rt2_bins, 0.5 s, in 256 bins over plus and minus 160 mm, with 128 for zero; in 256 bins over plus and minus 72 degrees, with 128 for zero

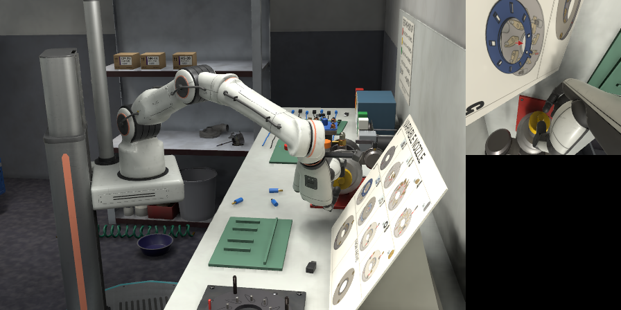R 575 -458 915, 66 73 -18, -23 -3 -97, 11, tips 25 43 154, 25 90 157, 9 62 104, -14 56 90, -30 56 83. Base. Camera 28 -1835 1450, 17 94 -30, 98 -19 -3

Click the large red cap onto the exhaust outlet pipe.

0 68 155 133 128 128 128 234 128 128 128 128 128 128 128 128 129 127 129 130 128 128 129 128 128 128
